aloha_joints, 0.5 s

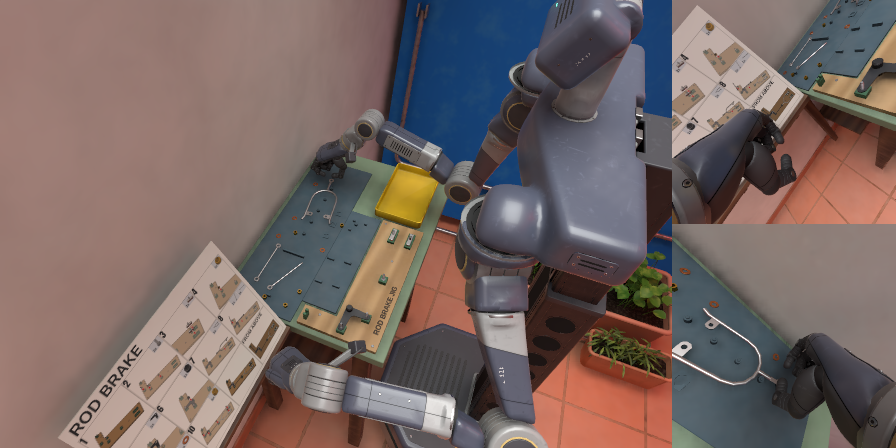R joints 13 21 -9 84 11 -69 -13, 562 -218 31, 0 0 -100, 99 15 0, 8, tips 18 31 106, 18 63 108, 6 43 74, -10 40 66, -21 39 60. L joints -66 -52 84 102 75 -63 -41, 362 398 65, 0 0 -100, -91 42 0, 8, tips 18 -30 106, 18 -64 108, 6 -43 74, -10 -40 66, -22 -39 60. Torso joints 656. Base. Camera 138 705 1005, 26 -59 -76, -92 -39 0
[-1.159, -0.900, 1.470, 1.775, 1.303, -1.106, -0.714, 0.09, 0.018, -0.030, 0.106, 0.018, -0.064, 0.108, 0.006, -0.043, 0.074, -0.010, -0.040, 0.066, -0.022, -0.039, 0.060, 0.225, 0.368, -0.152, 1.463, 0.200, -1.198, -0.225, 0.08, 0.018, 0.031, 0.106, 0.018, 0.063, 0.108, 0.006, 0.043, 0.074, -0.010, 0.040, 0.066, -0.021, 0.039, 0.060, 0.656, 0.000, 0.000, 0.000]

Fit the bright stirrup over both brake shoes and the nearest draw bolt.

[-1.159, -0.900, 1.470, 1.775, 1.303, -1.106, -0.714, 0.09, 0.018, -0.030, 0.106, 0.018, -0.063, 0.108, 0.006, -0.043, 0.073, -0.010, -0.040, 0.065, -0.021, -0.039, 0.059, 0.222, 0.340, -0.153, 1.408, 0.201, -1.117, -0.239, 0.08, 0.018, 0.031, 0.106, 0.018, 0.063, 0.108, 0.006, 0.044, 0.074, -0.010, 0.040, 0.066, -0.021, 0.039, 0.059, 0.656, 0.000, 0.000, 0.000]
